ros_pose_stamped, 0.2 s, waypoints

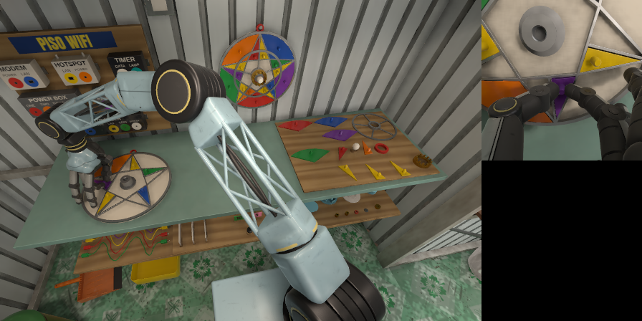R 614 604 35, -3 0 -100, -90 43 3, 6, tips 0 -16 175, 30 95 176, 0 13 177, -30 95 176. Base. Camera 17 189 724, 65 -13 -75, -19 -98 0
pose: {position: {x: 0.6142, y: 0.6042, z: 0.0354}, orientation: {x: 0.536, y: -0.844, z: -0.008, w: 0.013}}
gripper: {position: 0.0058}
thumb: {thumb_x: 0.0000, thumb_y: -0.0156, thumb_z: 0.1750}
index: {index_x: 0.0303, index_y: 0.0951, index_z: 0.1759}
middle: {middle_x: 0.0000, middle_y: 0.0134, middle_z: 0.1774}
ring: {ring_x: -0.0303, ring_y: 0.0950, ring_z: 0.1759}
base: {forward: 0.0000, left: 0.0000, turn_left: 0.000}

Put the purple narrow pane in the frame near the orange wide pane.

pose: {position: {x: 0.6142, y: 0.6037, z: 0.0341}, orientation: {x: 0.536, y: -0.844, z: -0.015, w: 0.001}}
gripper: {position: 0.0000}
thumb: {thumb_x: 0.0000, thumb_y: -0.0019, thumb_z: 0.1690}
index: {index_x: 0.0303, index_y: 0.0949, index_z: 0.1760}
middle: {middle_x: 0.0000, middle_y: -0.0082, middle_z: 0.1673}
ring: {ring_x: -0.0303, ring_y: 0.0948, ring_z: 0.1760}
